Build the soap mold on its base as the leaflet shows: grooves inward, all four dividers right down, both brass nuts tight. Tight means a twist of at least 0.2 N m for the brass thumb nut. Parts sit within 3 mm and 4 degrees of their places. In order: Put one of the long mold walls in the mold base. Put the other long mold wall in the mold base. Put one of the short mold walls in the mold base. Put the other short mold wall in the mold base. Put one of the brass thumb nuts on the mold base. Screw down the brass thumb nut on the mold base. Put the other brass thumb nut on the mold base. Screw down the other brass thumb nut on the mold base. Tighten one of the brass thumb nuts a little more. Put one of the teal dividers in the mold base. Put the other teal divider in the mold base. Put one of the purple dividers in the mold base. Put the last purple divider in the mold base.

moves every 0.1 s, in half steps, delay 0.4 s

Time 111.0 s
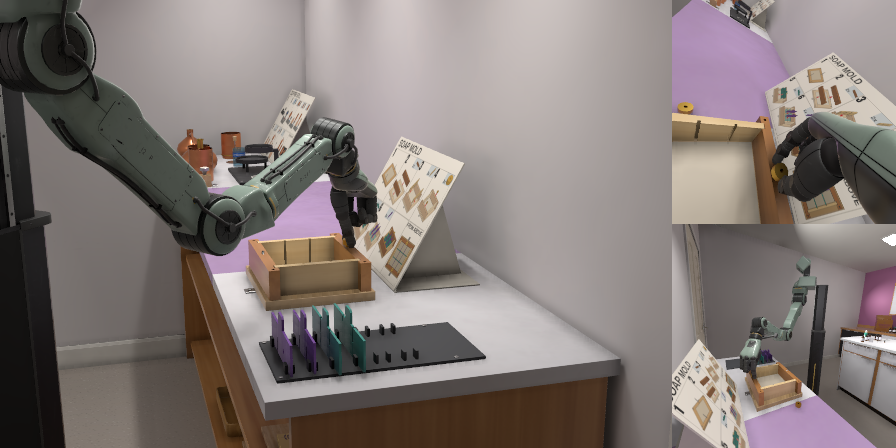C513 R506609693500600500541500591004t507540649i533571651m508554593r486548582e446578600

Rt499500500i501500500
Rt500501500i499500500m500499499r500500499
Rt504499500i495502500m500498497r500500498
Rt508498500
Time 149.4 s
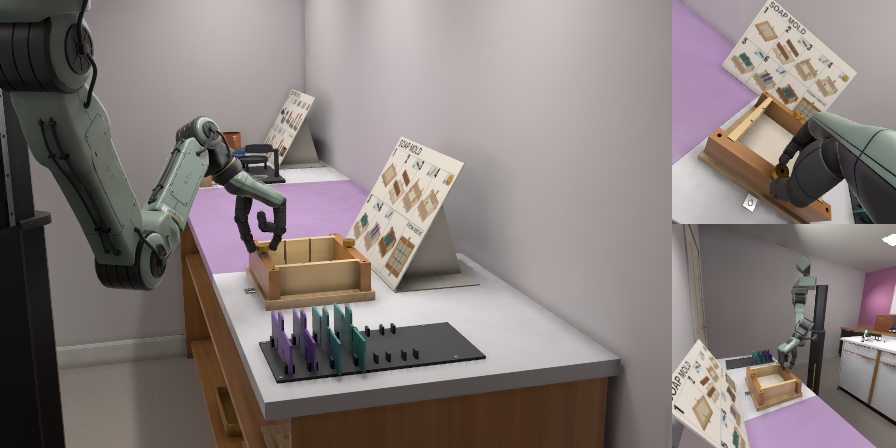C513 R461609682500600500597500525015t519532649i521579650m509554584r486550574e414592596

Rt499509499i502491499
Rt506509499i496491498
Rt508509499i494491498
Rt508506500i495495499
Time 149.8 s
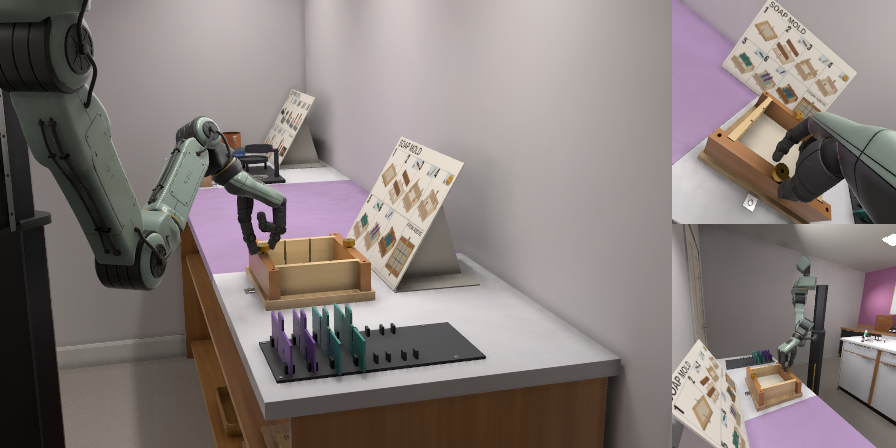C513 R461609682500600500597500525009t503536649i537574651m509554584r486550575e414592596

Rt509505500i496496498
Rt509504500i495496498
Rt510504499i494496498
Rt511505499i493496498
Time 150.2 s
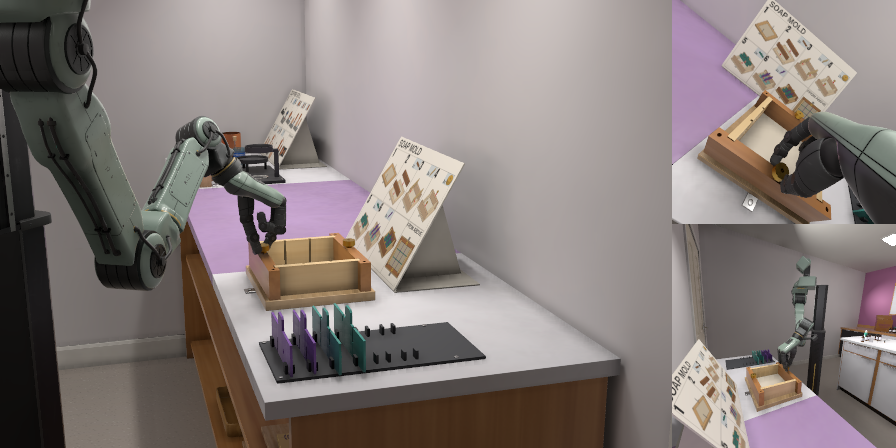C513 R461609682500600500597500525000t503542648i535567650m509554584r486550575e414592596

Rt512506498i494495497
Rt512507498i494494497
Rt511508497i495493497
hold
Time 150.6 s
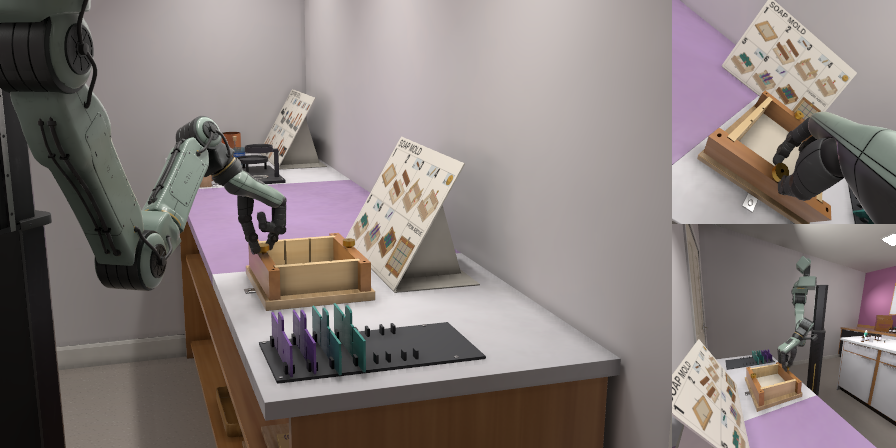C513 R461609682500600500597500525004t507539649i532570650m509554584r486550575e414592596

Rt503499500i497502500
Rt501496500i499505500
Ri500505500
Rt495498500i506502500
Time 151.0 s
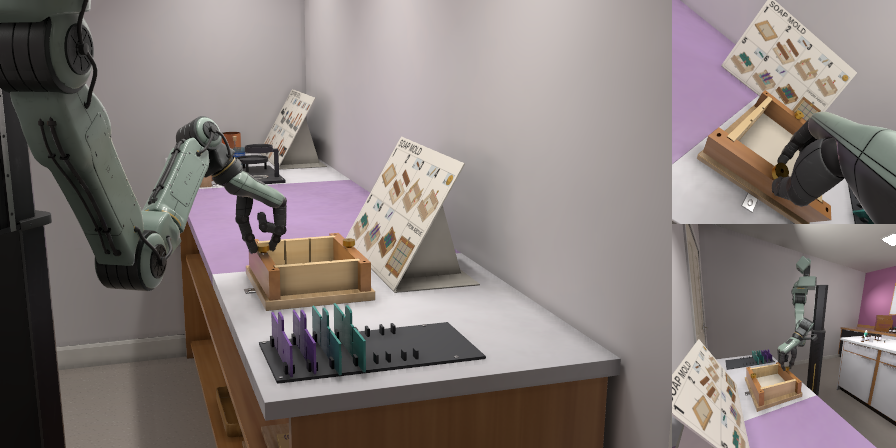C513 R462609682500600500597500525010t517535649i522575650m509554584r486550575e414592596

Rt488502500i512498500
Rt484507500i515493500
Rt487509500i512492500
Rt495509499i504492499
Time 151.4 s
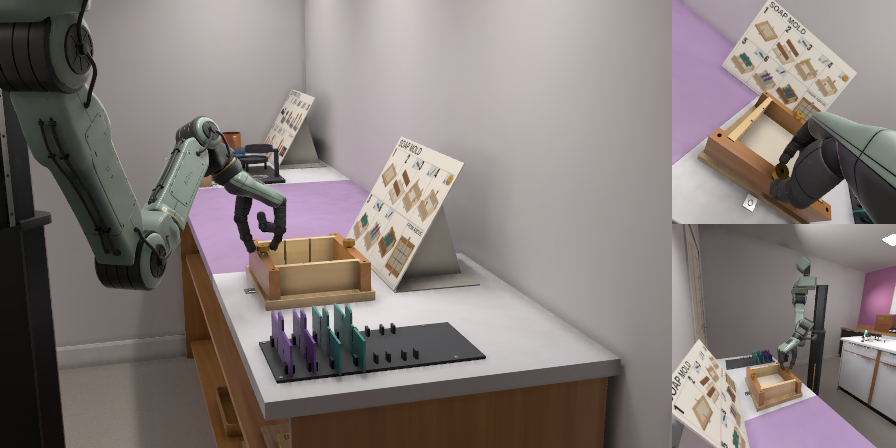C513 R461609682500600500597500525016t518531649i521579650m509554584r486550575e414592596

Rt504510499i498491498
Rt508510499i494490498
Rt509506500i495494499
Rt509504500
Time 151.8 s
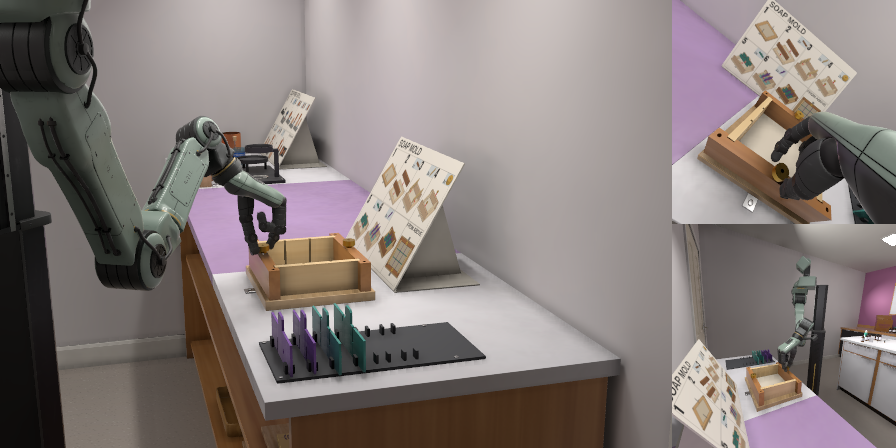C513 R461609682500600500597500525006t501538649i538572650m509554584r486550575e414592596

Ri496496498
Rt510504499i495496498
Rt511505499i494496498
Rt511505498i493496497
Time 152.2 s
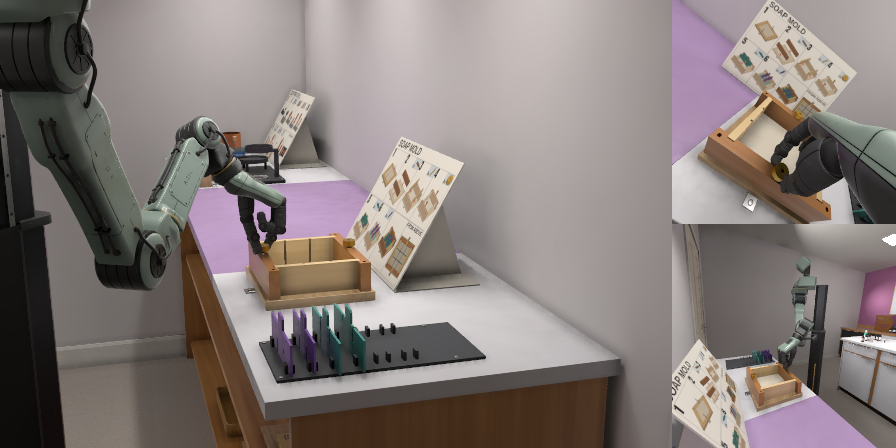C513 R461609682500600500597500525000t504542649i535568650m509554584r486550575e414592596

Rt512506498i493495497
Rt511507498i494494498
Rt510508498i496493498
Rt505500500i497501500
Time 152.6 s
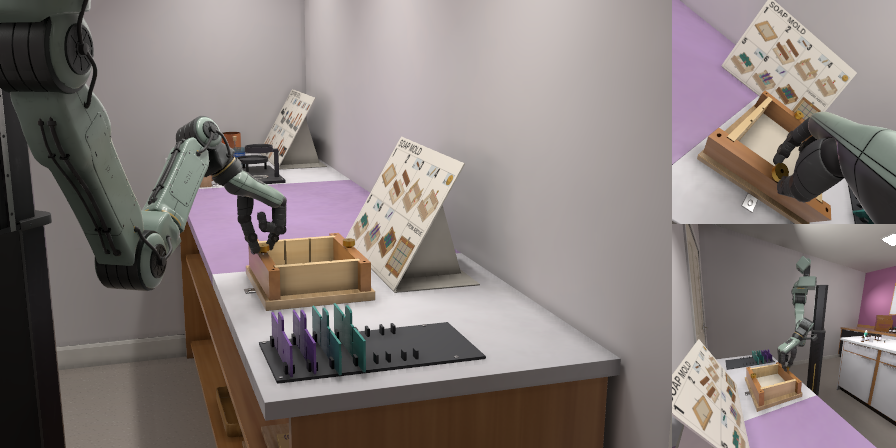C513 R462609682500600500597500525006t509538649i530572650m509554584r486550575e414592596

Rt503497500i499503500
Rt502496500i500505500
Rt497497500i503503500
R500500500t490500500i509500500
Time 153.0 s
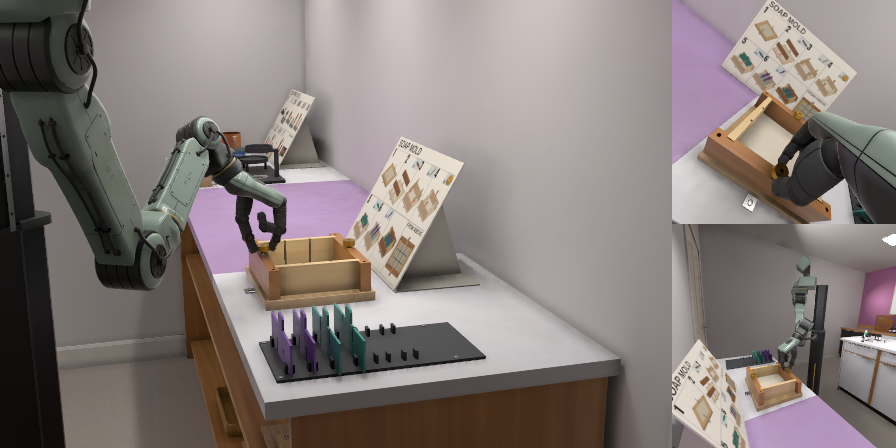C513 R462609682500600500597500525011t517535649i522575650m509554584r486550575e414592596

Rt485505500i514495500
Rt485509500i514492500
Rt492509499i508492499
Rt500510499i500491499
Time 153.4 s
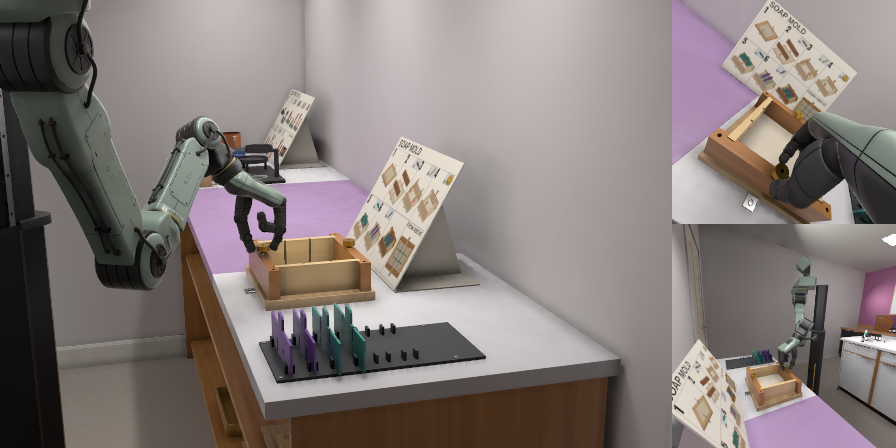C513 R461609682500600500597500525017t517531649i523579650m509554584r486550575e414592596

Rt507510499i495490498
Rt508509499i494491498
Rt509505500i496495499
Ri496496498
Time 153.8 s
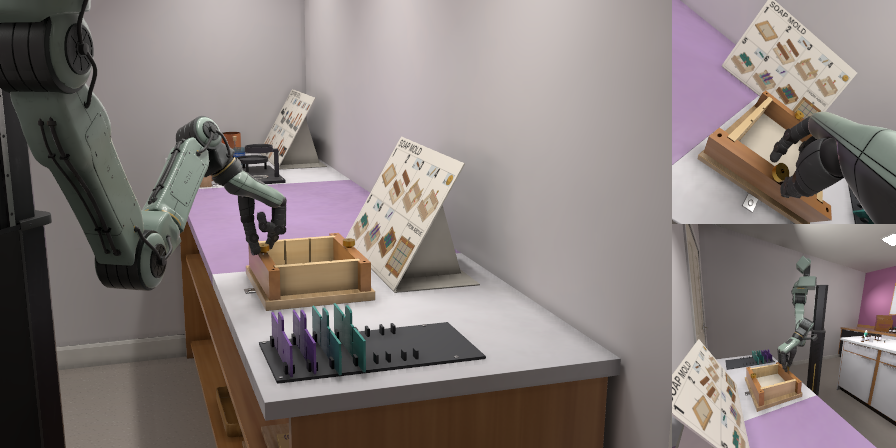C513 R461609682500600500597500525003t501540649i539571650m509554584r486550575e414592596

Rt510504500i495496498
Rt511504499i494497498
Rt512505498i494496497
Rt512506498i493495497
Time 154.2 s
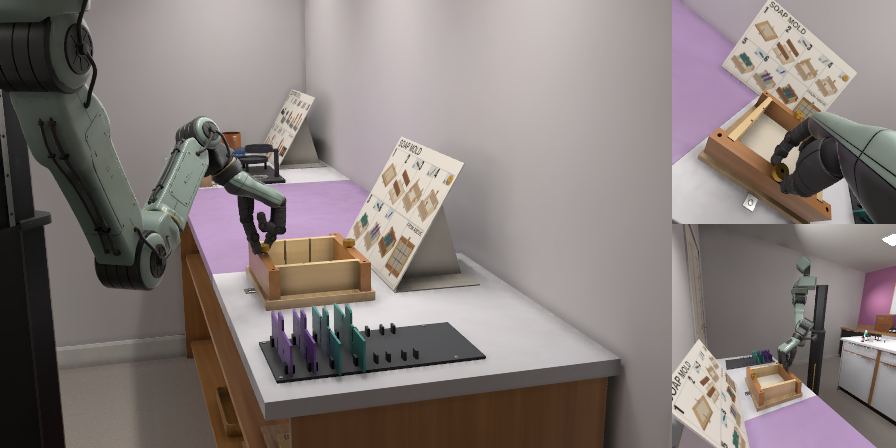C513 R461609682500600500597500525000t504541649i535568650m509554584r486550575e414592596

Rt512507498i494494498
Ri495493498
Rt508509498
Rt504498500i498502500
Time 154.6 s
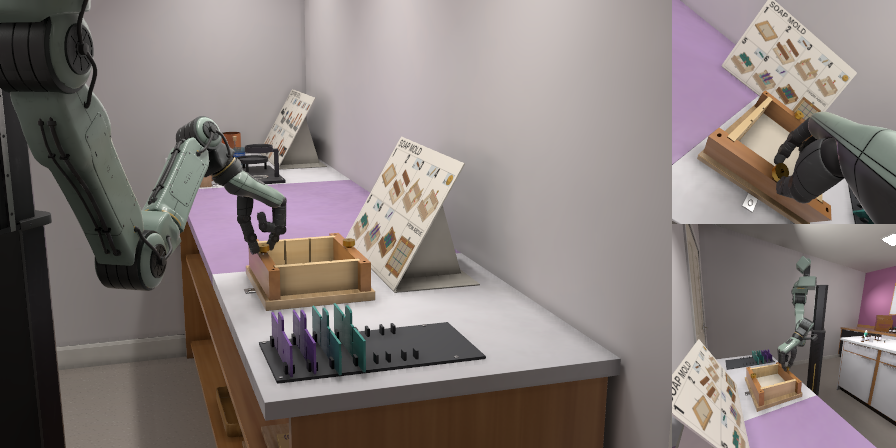C513 R462609682500600500597500525007t510537649i529572650m509554584r486550575e414592596

Rt502496500i499505500
Rt500496500i501505500
Rt493499500i506502500
Rt487503500i513497500
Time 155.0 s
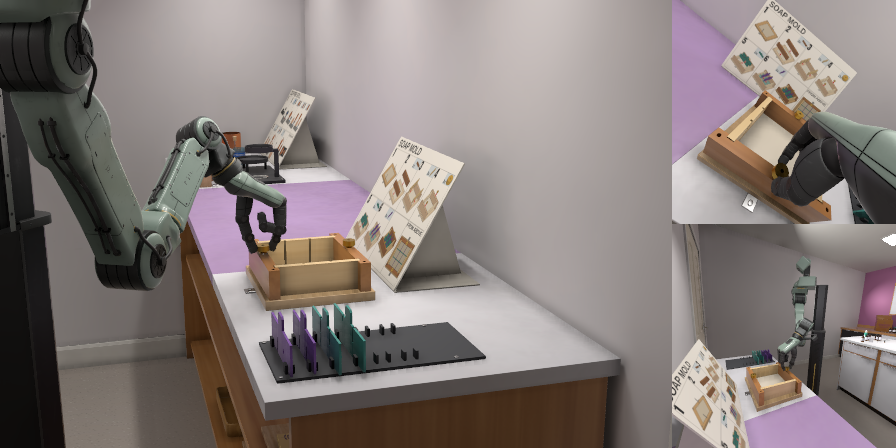C513 R462609682500600500597500525011t517534649i522575650m509554584r486550575e414592596

Rt484508499i514492499
Rt489509499i510491499
Rt497509499i503492499
Rt504509500i497492499
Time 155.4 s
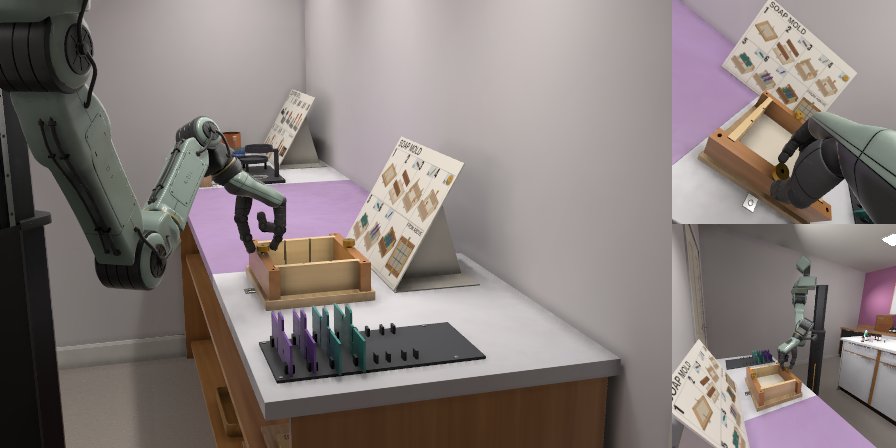C513 R461609682500600500597500525017t514531649i526579651m509554584r486550575e414592596

Rt508509500i495491499
Rt509506500i496494499
Ri496495499
Rt509504500i495496498
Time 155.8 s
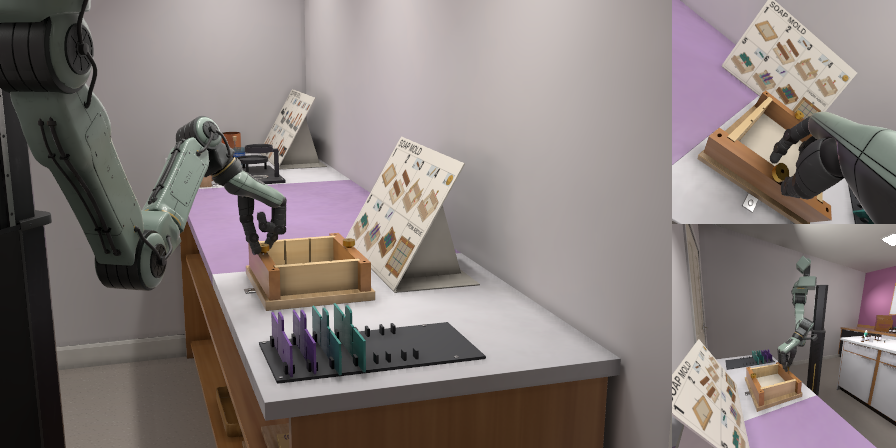C513 R461609682500600500597500525002t502541648i537569649m509554584r486550575e414592596

Rt510505499i494497497
Rt512505498i494497497
Rt512506498i493496497
Rt512506498i494495498
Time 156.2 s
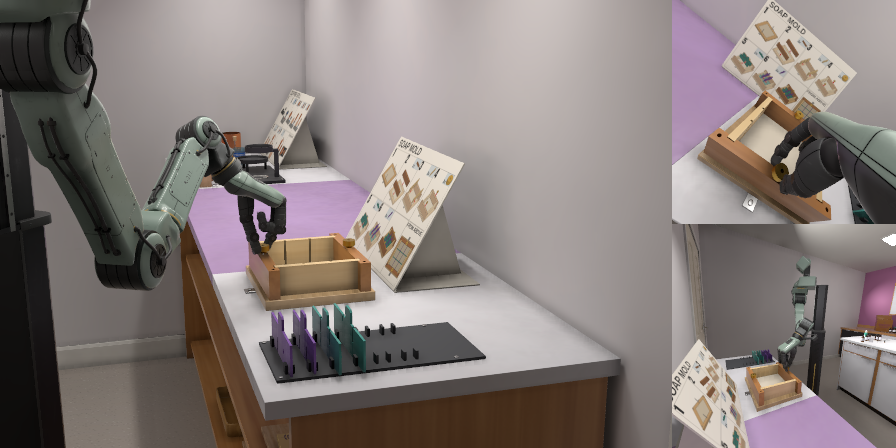C513 R461609682500600500597500525001t504541649i534568651m509554584r486550575e414592596

Rt511508498i495493498
Rt509509498i496493498
Rt504499500i497501500
Rt502497500i499504500
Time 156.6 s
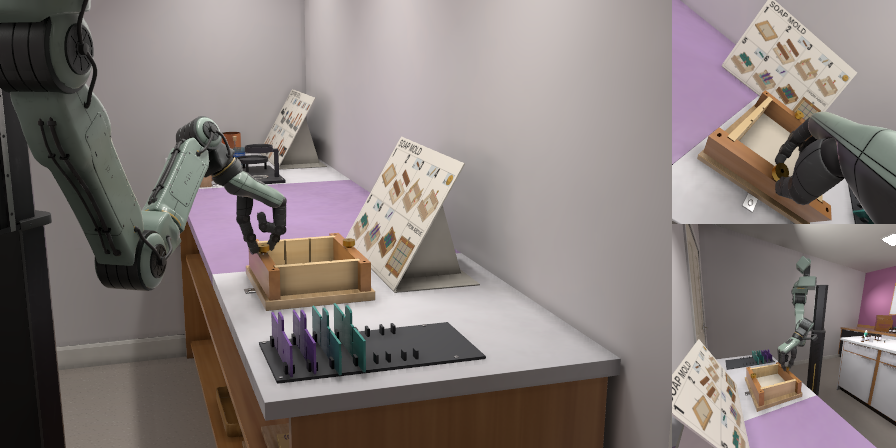C513 R462609682500600500597500525008t512536649i527573650m509554584r486550575e414592596

Rt501496500i500505500
Rt496498500i504503500
Rt489501500i510499500
Rt485506500i515494500
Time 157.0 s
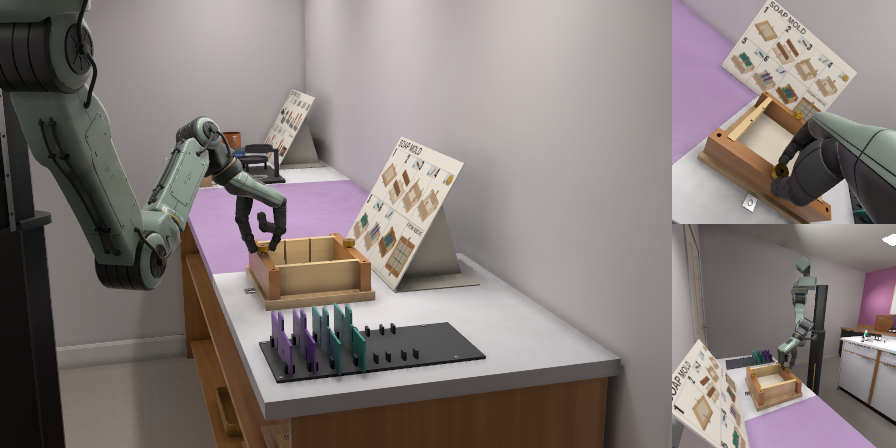C513 R462609682500600500597500525012t518534649i521576650m509554584r486550575e414592596

Rt486509500i513491500
Rt493509499i506492499
Rt502509499i499491499
Rt508510499i495491498
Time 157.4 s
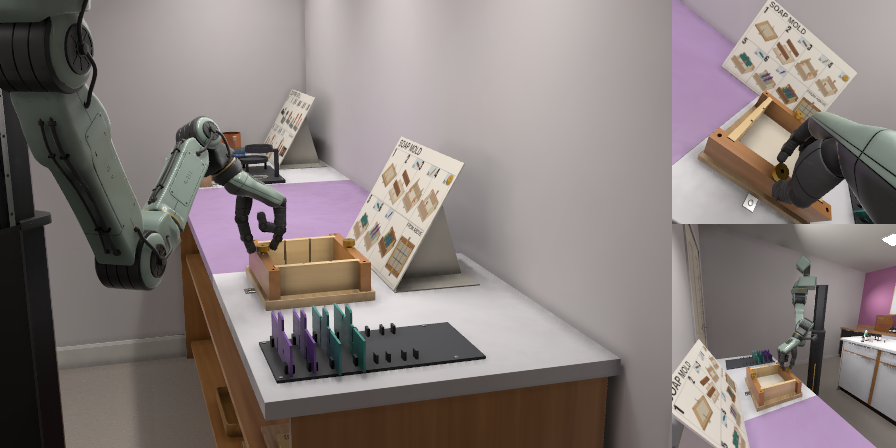C513 R461609682500600500597500525016t514531649i526579650m509554584r486550575e414592596

Rt509506500i495493499
Rt508505500
Rt509504500i496496498
Rt510504499i495496497
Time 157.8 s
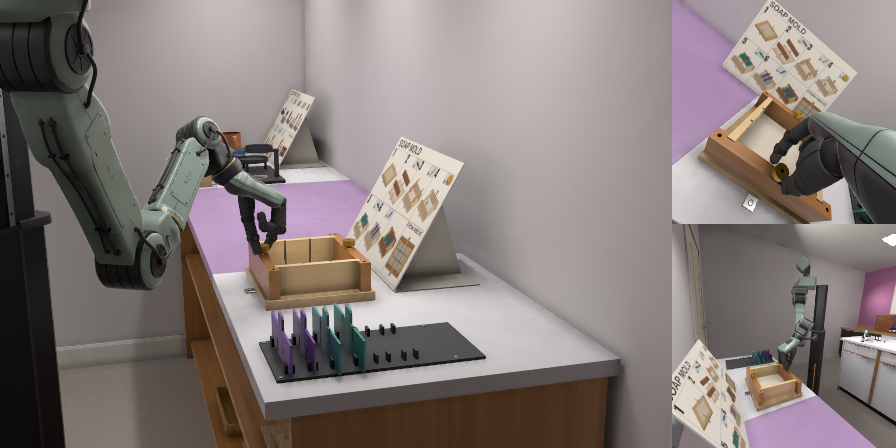C513 R461609682500600500597500525000t502542649i537567650m509554584r486550575e414592596

Rt511504498i494497497
Rt512505498i493496497
Rt512506498i493495498
Rt511507498i493494498
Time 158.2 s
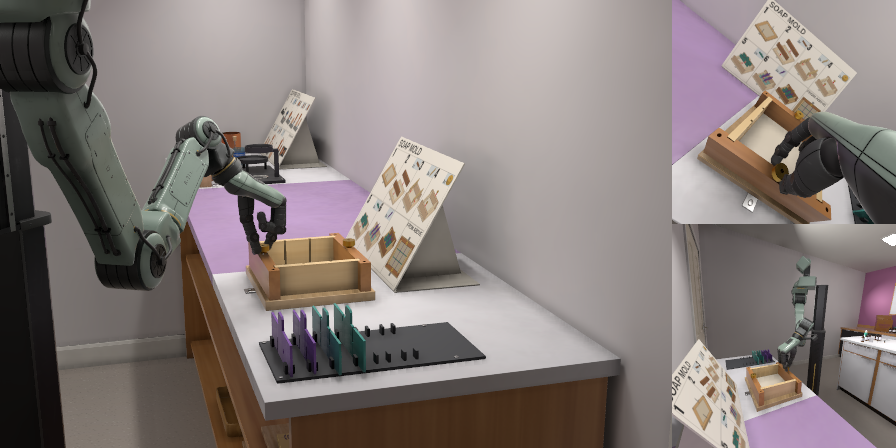C513 R461609682500600500597500525002t505540649i534569650m509554584r486550575e414592596

Rt510508498i495493498
Rt505500500i497501500
Rt503498500i499503500
Rt502496500i500505500
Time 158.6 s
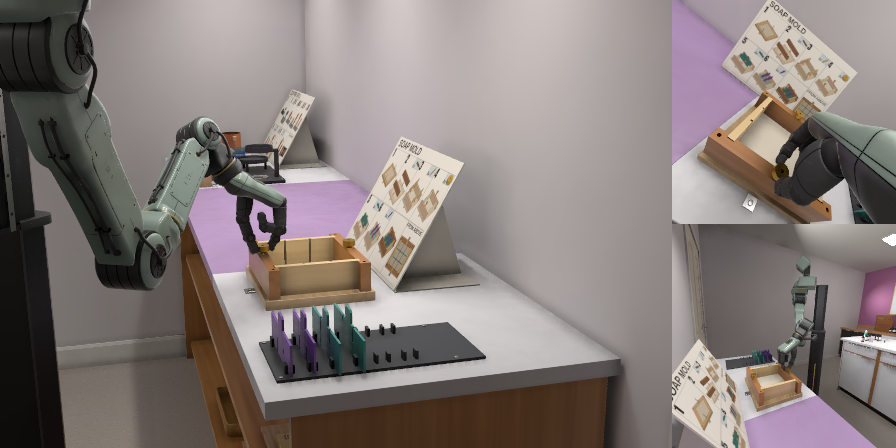C513 R462609682500600500597500525009t513535649i526574650m509554584r486550575e414592596

Rt498497500i502503500
Rt492500500i508501500
Rt486505500i514496500
Rt485509500i515492500
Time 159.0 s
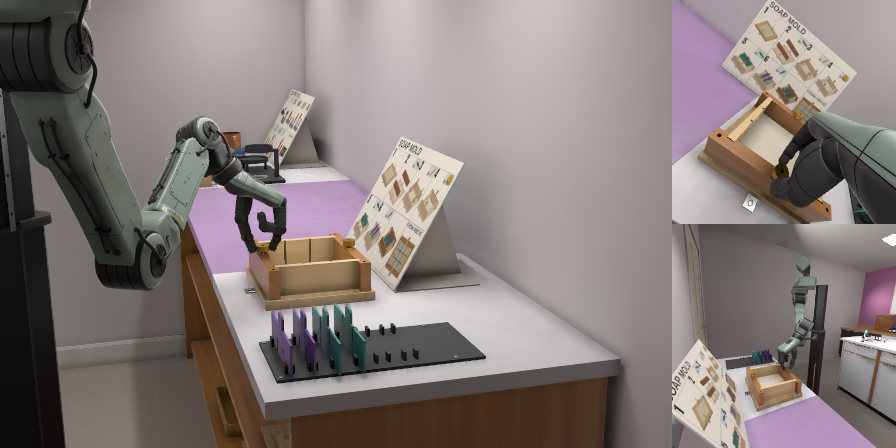C513 R461609682500600500597500525013t519533649i521577650m509554584r486550575e414592596

Rt490509500i509491500
Rt498509499i501492499
Rt505509499i495491498
Rt508509499i494491498
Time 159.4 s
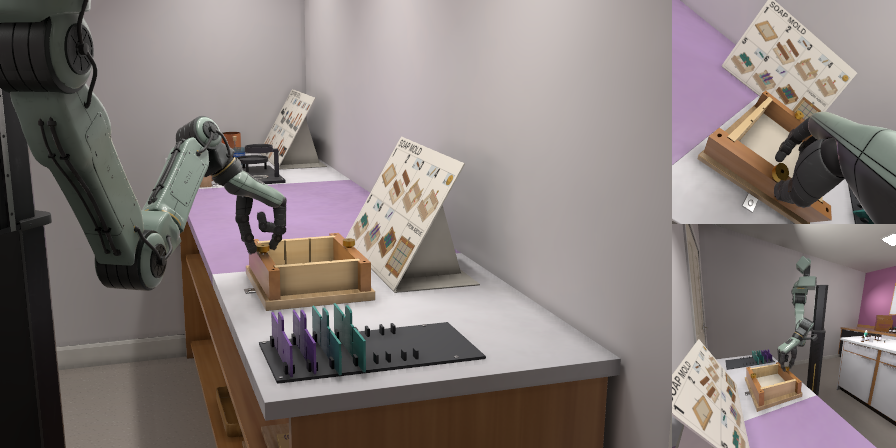C513 R461609682500600500597500525013t508533649i533577651m509554584r486550575e414592596

Rt509505500i496495499
Rt509504500i496496498
Rt510504500i496496498
Rt510504499i494496498
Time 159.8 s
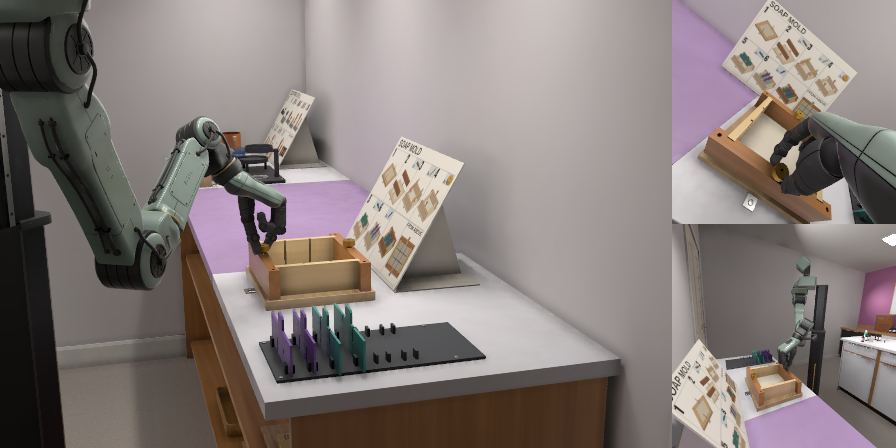C513 R461609682500600500597500525000t502542649i536567650m509554584r486550575e414592596

Rt511505498i493496497
Rt512505498i493496497
Rt512507498i494494497
Rt511508498i495493498
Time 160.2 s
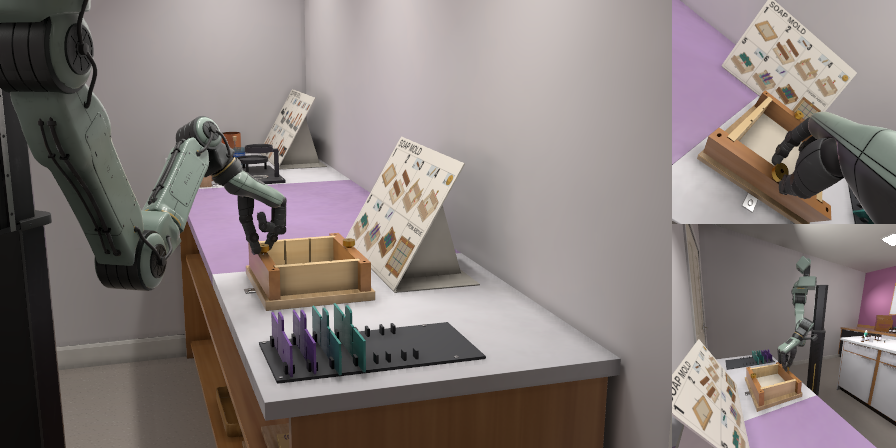C513 R462609682500600500597500525003t506540649i533569650m509554584r486550575e414592596

Rt509509498
Rt504499500i498502500
Rt502496500i499504500
Rt500496500i500504500
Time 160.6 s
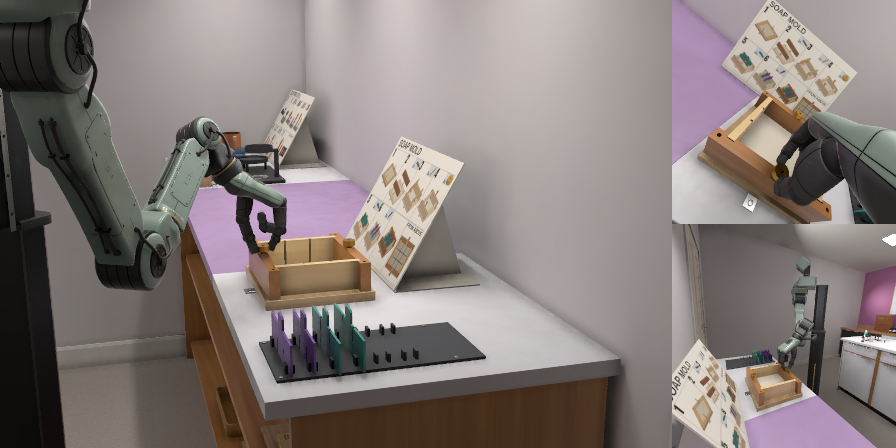C513 R462609682500600500597500525010t514535649i524574650m509554584r486550575e414592596

Rt495498500i506502500
Rt488502500i512498500
Rt484507500i515494500
Rt487509499i512492499
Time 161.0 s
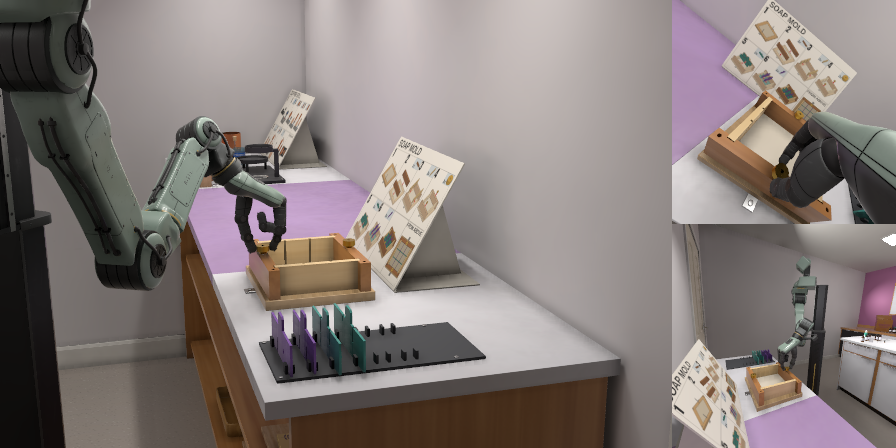C513 R461609682500600500597500525014t519532649i521578650m509554584r486550575e414592596

Rt495509499i504492499
Rt503509500i497491499
Rt508510499i494490498
Rt509506500i495494499
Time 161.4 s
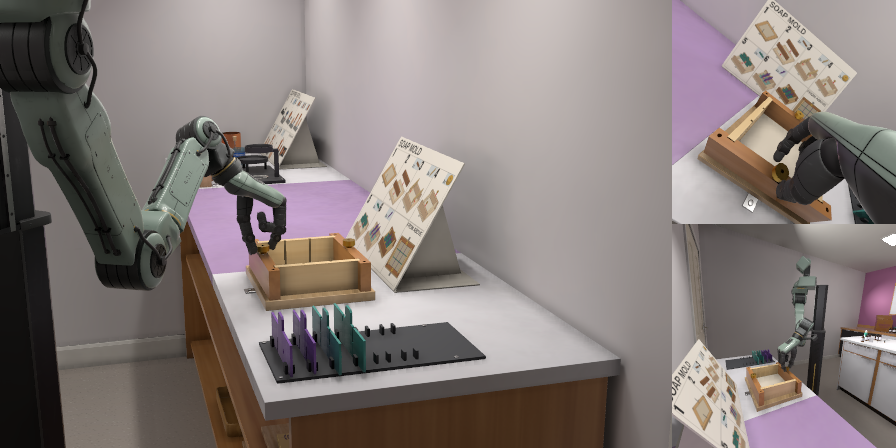C513 R461609682500600500597500525011t504535649i536575651m509554584r486550575e414592596

hold
Rt509504500i496496498
Rt510505499i495496498
Rt511505498i494496497
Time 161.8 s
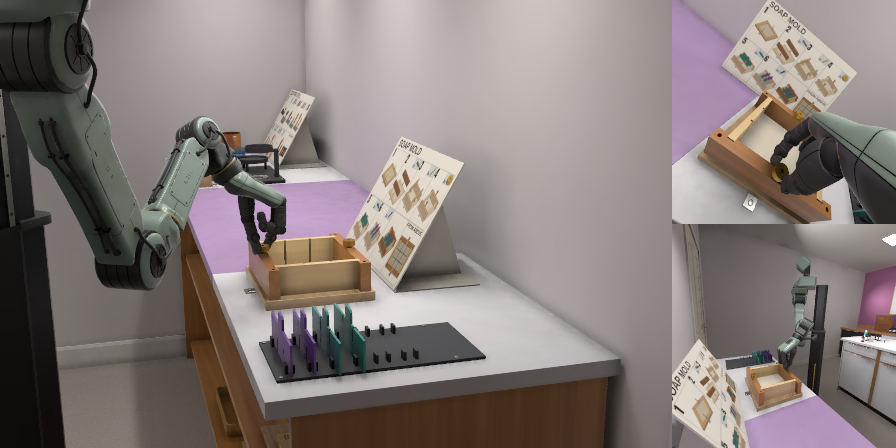C513 R461609682500600500597500525000t503542649i535567650m509554584r486550575e414592596

Rt512505498i494496497
Rt512506498i493495497
Rt512507498i494494498
Ri495493498
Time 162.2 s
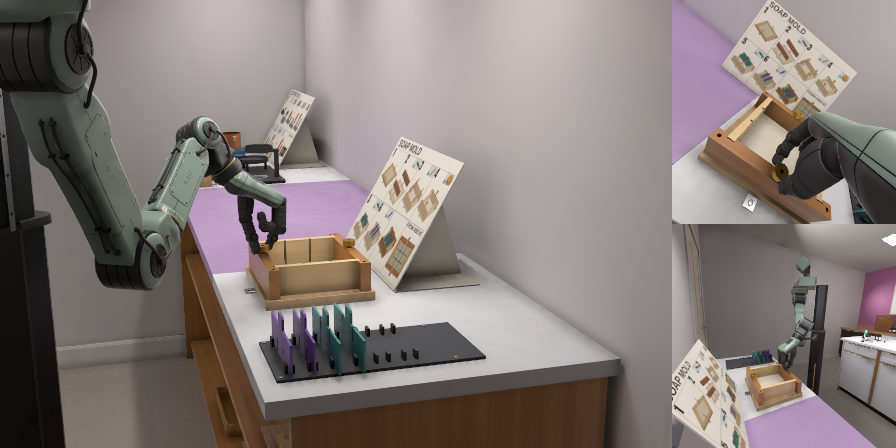C513 R461609682500600500597500525004t507539649i532570650m509554584r486550575e414592596

Rt505500500i497501500
Rt502497500i499503500
Rt501496500i500505500
Rt497497500i503503500
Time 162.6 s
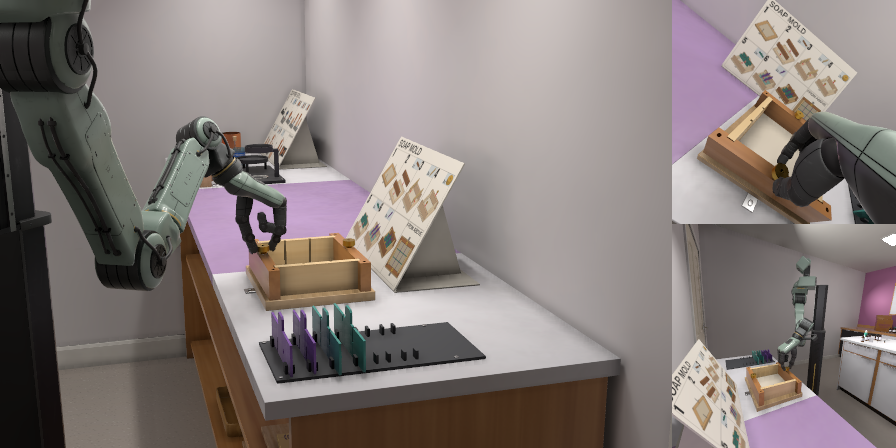C513 R462609682500600500597500525010t516535649i523575650m509554584r486550575e414592596

Rt490501500i509500500
Rt485505500i514495500
Rt485509500i514492500
Rt492509500i508492500
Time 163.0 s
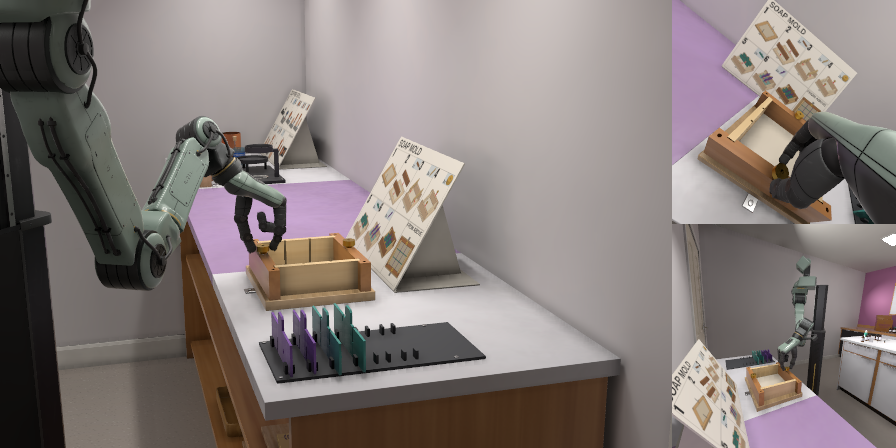C513 R461609682500600500597500525016t519531649i521579650m509554584r486550575e414592596

Rt501509499i500491499
Rt507510499i495490498
Rt508509499i494491498
Rt509505500i496495499
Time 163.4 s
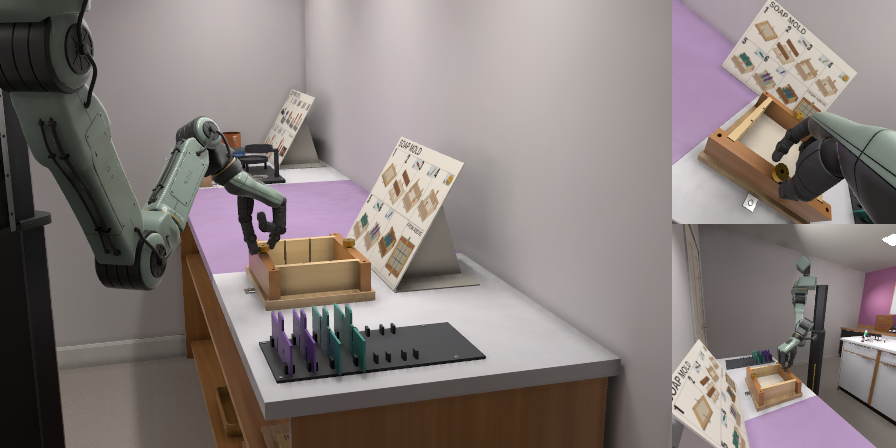C513 R461609682500600500597500525008t501536649i537573650m509554584r486550575e414592596

Rt509504500i496496498
Rt510504499i495496497
Rt510504498i494496497
Rt511505498i493496497
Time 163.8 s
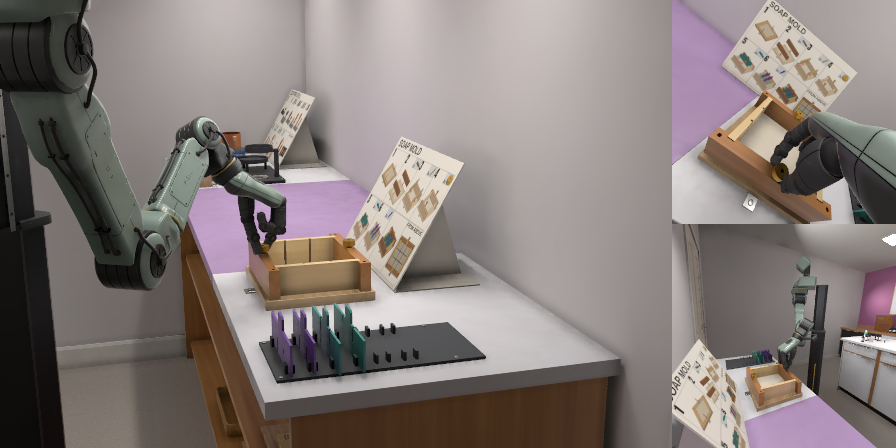C513 R461609682500600500597500525000t503542649i535567650m509554584r486550575e414592596

Rt512506498i494495498
Rt512507498i494494498
Rt511508498i495493498
hold
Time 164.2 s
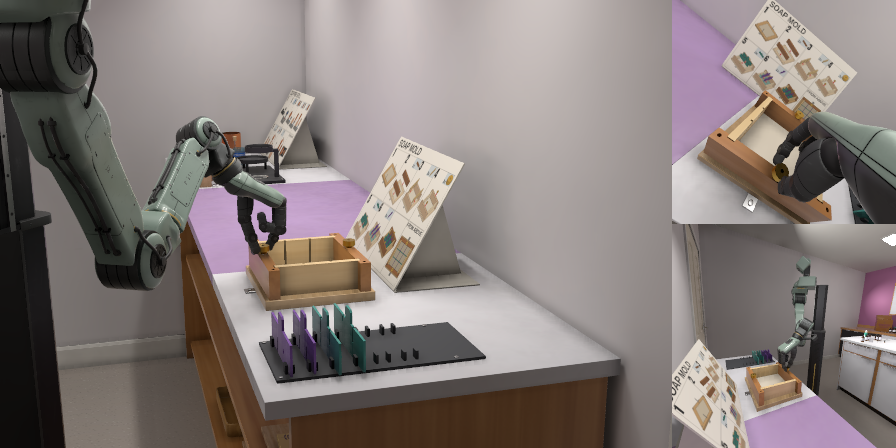C513 R462609682500600500597500525005t508538649i530571650m509554584r486550575e414592596

Rt503499500i498502500
Rt502496500i500505500
Rt500496500i502505500
Rt493499500i507502500
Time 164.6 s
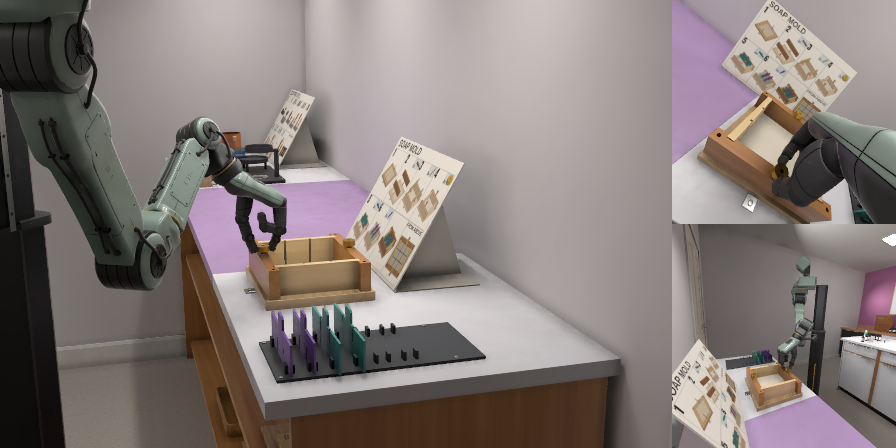C513 R462609682500600500597500525011t517534649i522575650m509554584r486550575e414592596

Rt486504500i512497500
Rt484508500i514492500
Rt489509499i510491499
Rt497509499i503492499
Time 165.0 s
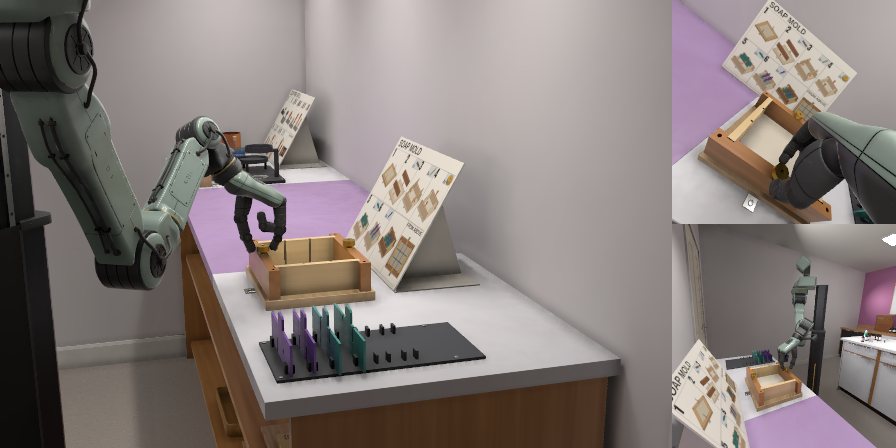C513 R461609682500600500597500525016t519531649i522579650m509554584r486550575e414592596

Rt505509499i497492498
Rt508509500i495491498
Rt509506500i496494499
Rt508505500i496495499
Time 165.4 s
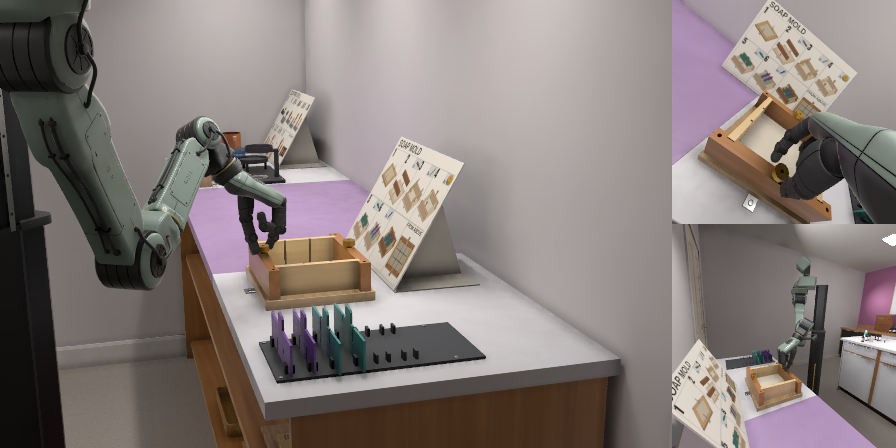C513 R461609682500600500597500525004t501539649i538571650m509554584r486550575e414592596

Rt509504499i495496498
Rt510504499i494496498
Rt511505499i494496498
Rt512506498i494496497
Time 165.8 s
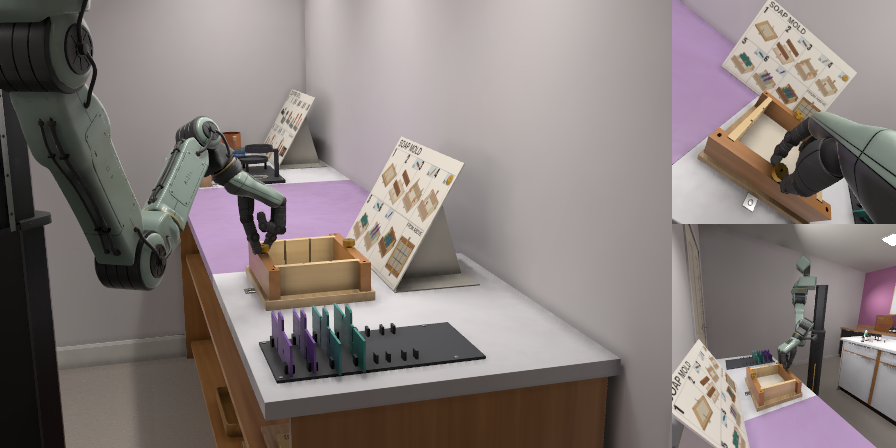C513 R461609682500600500597500525000t504542649i535567650m509554584r486550575e414592596

Rt512507498i494495497
Rt511508498i494494498
Rt510509498i496493498
Rt505499500i497501500
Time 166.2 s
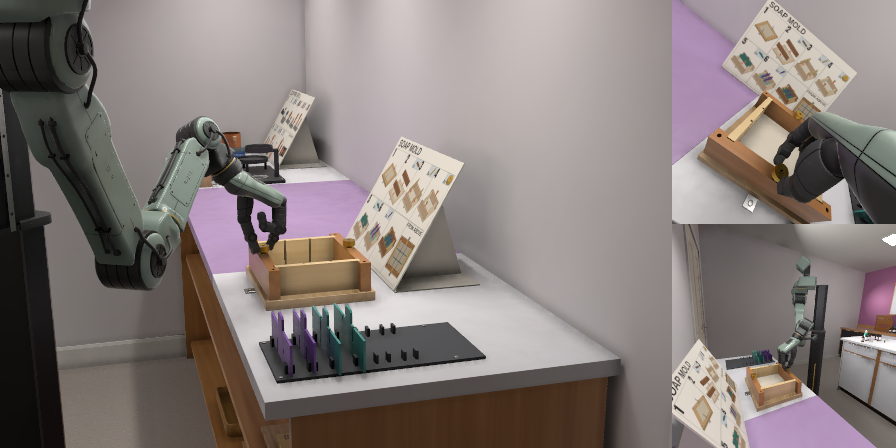C513 R462609682500600500597500525006t509537649i529572651m509554584r486550575e414592596

Rt503496500i499504500
Rt501496500i500505500
Rt496498500i504503500
Rt489502500i511499500
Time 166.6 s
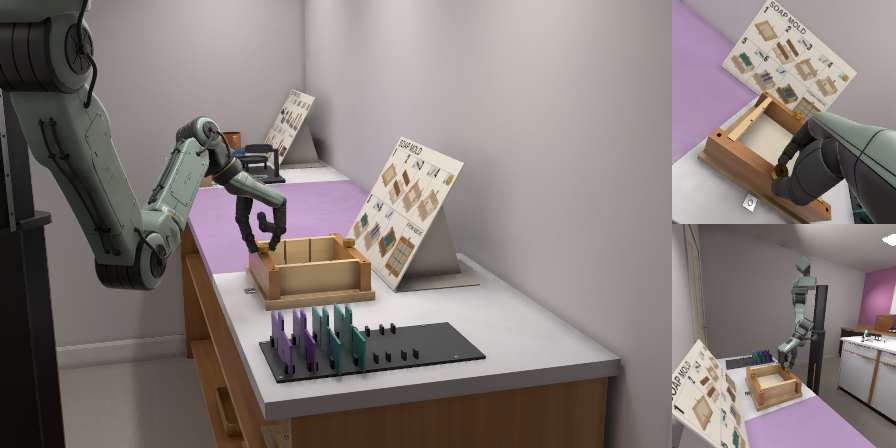C513 R462609682500600500597500525011t517535649i522575650m509554584r486550575e414592596

Rt484506500i514494500
Rt486509499i513491499
Rt494509499i506492499
Rt502509500i499491499
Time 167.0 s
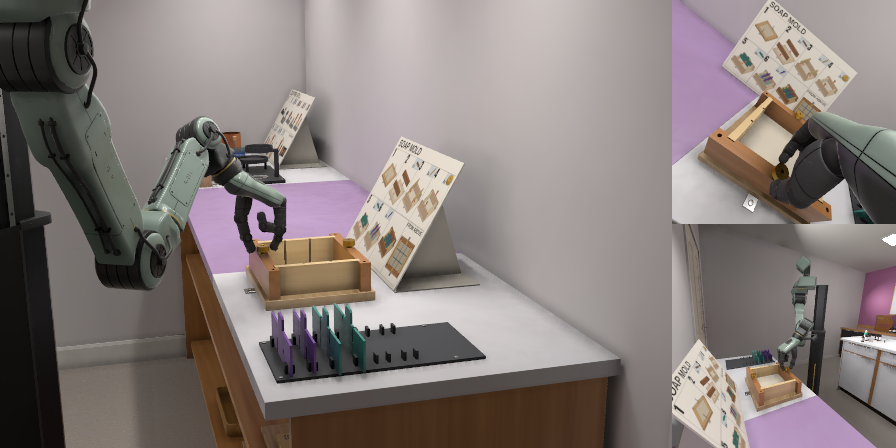C513 R461609682500600500597500525017t517531649i524580650m509554584r486550575e414592596

Rt507509500i495491499
Rt509507500i495493499
Ri496495498
Rt509505499i496496498
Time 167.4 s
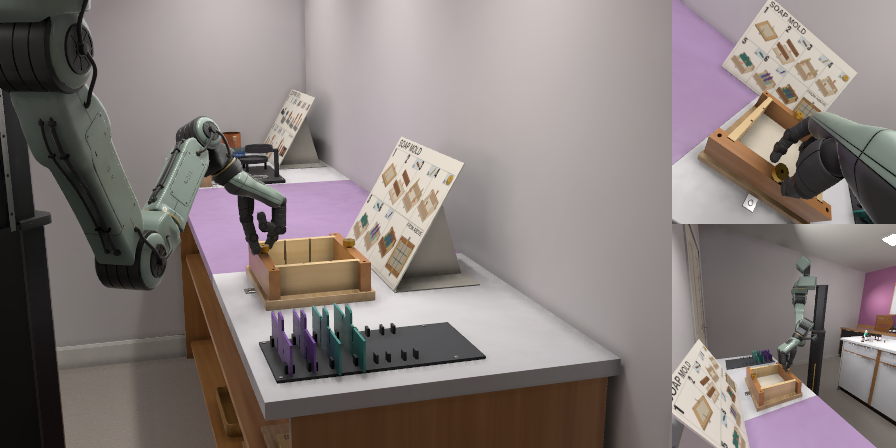C513 R461609682500600500597500525003t502540649i538570650m509554584r486550575e414592596

Rt510504499i495496498
Rt511504499i494497498
Rt511505498i493496497
Rt512506498i493495497
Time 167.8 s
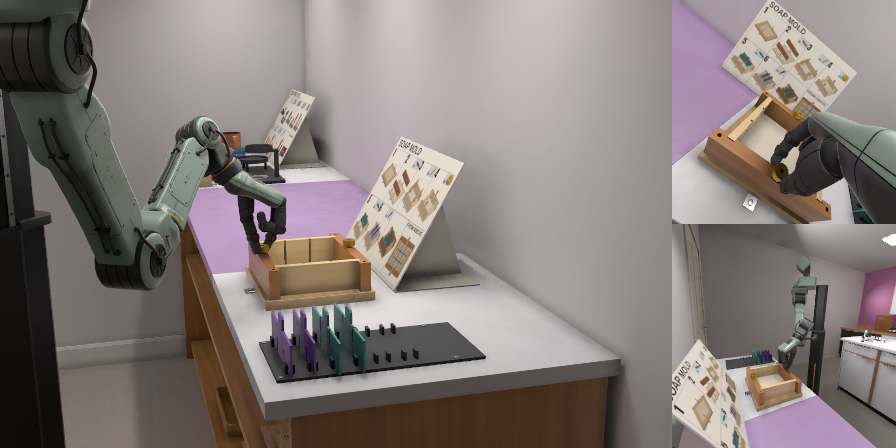C513 R461609682500600500597500525001t504541649i535568650m509554584r486550575e414592596

Rt511507498i494494498
Rt510509498i495493498
Rt505500500i496501500
Rt503498500i498503500
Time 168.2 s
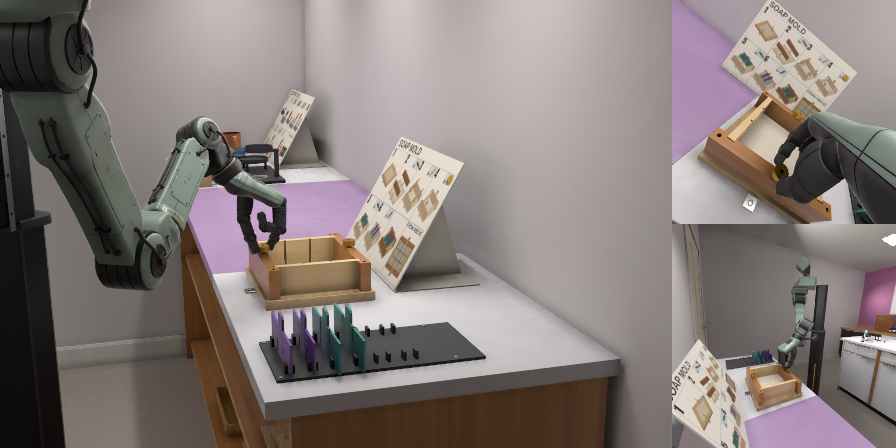C513 R462609682500600500597500525008t511536649i528573650m509554584r486550575e414592596

Rt502496500i500505500
Rt499497500i503503500
Rt492500500i508501500
Rt485504500i513496500
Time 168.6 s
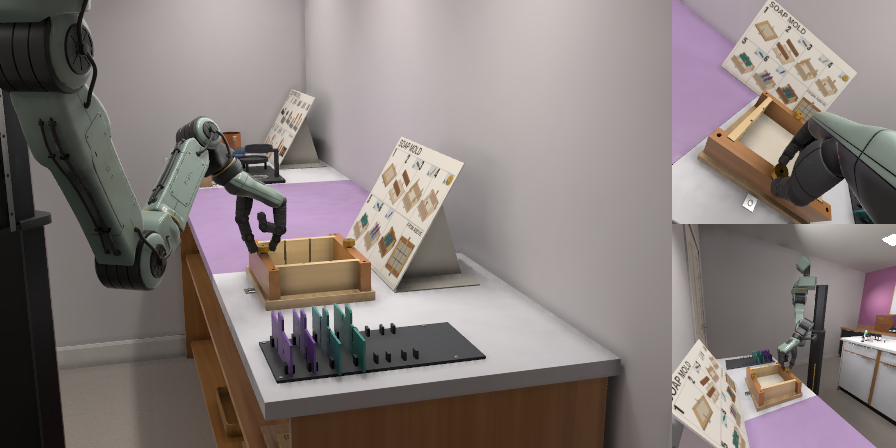C513 R462609682500600500597500525012t518534649i521576650m509554584r486550575e414592596

Rt484508500i514492500
Rt490509499i509491499
Rt499509499i502492499
Rt506510499i496491498
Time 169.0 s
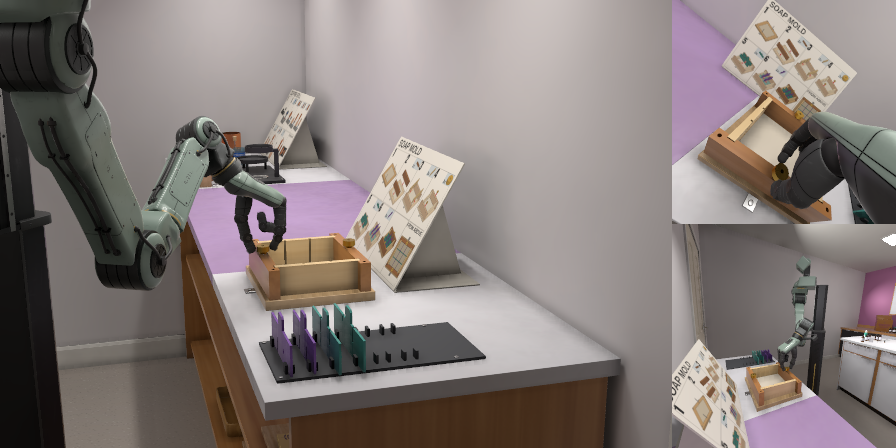C513 R461609682500600500597500525016t514531649i527579651m509554584r486550575e414592596

Rt508509499i494491498
Rt509506500i496495499
Ri496496499
Rt509504500i495496498
